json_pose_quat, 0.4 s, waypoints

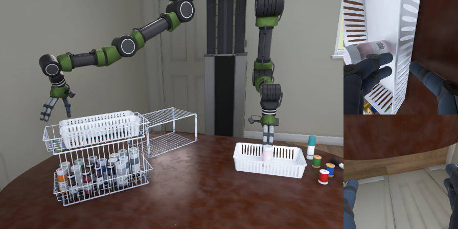R 593 -670 937, 20 -15 -97, 98 1 20, 126, tips 0 -75 146, 12 74 147, -12 74 147. L 409 242 795, 61 -1 -79, -79 0 -61, 25, tips 0 22 145, 12 -20 146, -12 -20 146. Camera 1433 190 1234, -90 -33 -28, -33 94 -4
{"right": {"position": [0.593, -0.670, 0.937], "rotation": [0.124, 0.702, 0.701, 0.016], "gripper": 0.126, "thumb": [0.000, -0.075, 0.146], "index": [0.012, 0.074, 0.147], "middle": [-0.012, 0.074, 0.147]}, "left": {"position": [0.409, 0.242, 0.795], "rotation": [0.228, -0.667, 0.671, -0.232], "gripper": 0.025, "thumb": [0.000, 0.022, 0.145], "index": [0.012, -0.020, 0.146], "middle": [-0.012, -0.020, 0.146]}}

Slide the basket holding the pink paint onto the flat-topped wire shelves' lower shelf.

{"left": {"position": [0.409, 0.242, 0.793], "gripper": 0.015, "thumb": [0.000, 0.017, 0.145], "index": [0.012, -0.016, 0.146], "middle": [-0.012, -0.016, 0.146]}}
